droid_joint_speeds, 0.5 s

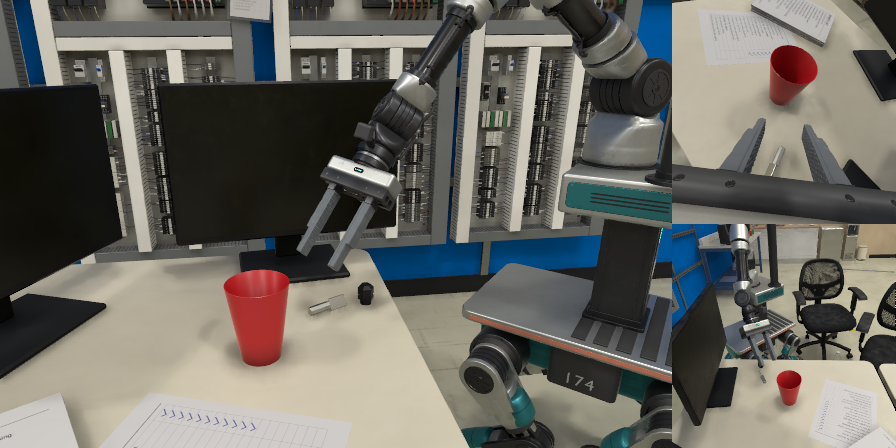R joints -57 46 -2 98 101 16 47, 346 602 122, 13 64 -76, 99 0 16, 56. Torso joints 176. Camera -124 1160 416, 58 -75 -31, -79 -61 -1

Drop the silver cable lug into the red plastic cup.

[-0.13, 0.15, -0.21, 0.21, 0.95, 0.42, -0.40, 0.56, 0.000]
